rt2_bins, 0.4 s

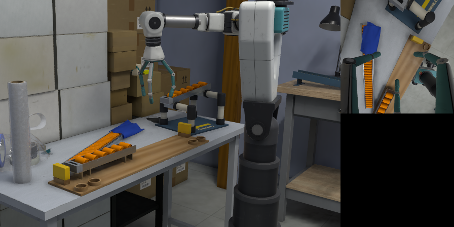R 479 -314 938, -2 -9 -100, -94 35 -1, 111, tips 0 -62 200, 53 31 200, -54 31 200. Base. Camera -218 1335 1307, 35 -91 -24, -93 -36 2

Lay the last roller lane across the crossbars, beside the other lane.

0 134 201 114 132 128 132 92 128 128 128 128 128 128 128 128 128 128 128 128
